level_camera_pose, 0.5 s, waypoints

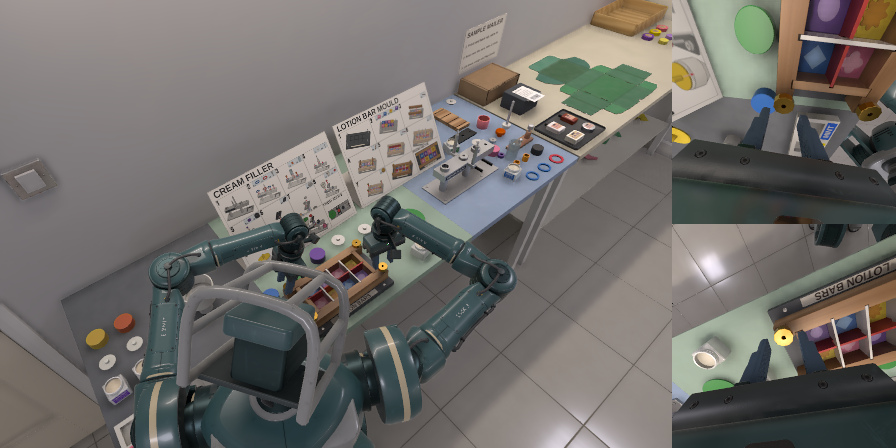R 91 956 730, 0 100 0, -88 0 -47, 39. L -189 958 662, -23 96 -13, 51 0 -86, 39. Base. Camera 1056, -3 73 68, 100 5 0
R523739432500600500412500453039 L453740415477596487551500414039 B500500500

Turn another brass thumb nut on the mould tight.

L454740415495598482598501479039
